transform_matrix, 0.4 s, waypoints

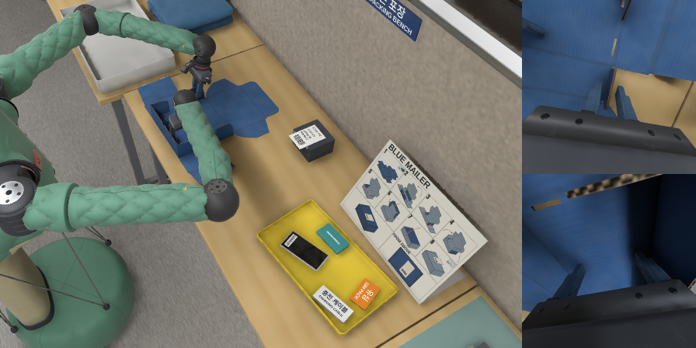R 664 56 17, -1 26 -97, -100 -4 0, 90. L 783 203 49, -26 -1 -96, -4 100 0, 26. Base. Camera 285 -1200 1421, 30 53 -79, 87 -49 1
right matrix: 0.037 -0.999 -0.010 0.664 -0.966 -0.039 0.257 0.056 -0.257 0.000 -0.966 0.017; gripper: 0.090
left matrix: -0.964 -0.037 -0.263 0.783 -0.034 0.999 -0.013 0.203 0.263 -0.004 -0.965 0.049; gripper: 0.026
base: 0.000 0.000 0.000

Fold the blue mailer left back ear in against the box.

right matrix: 0.038 -0.999 -0.010 0.666 -0.967 -0.039 0.252 0.054 -0.253 0.000 -0.968 0.003
left matrix: -0.964 -0.036 -0.264 0.783 -0.036 0.999 -0.006 0.203 0.264 0.003 -0.964 0.048; gripper: 0.018
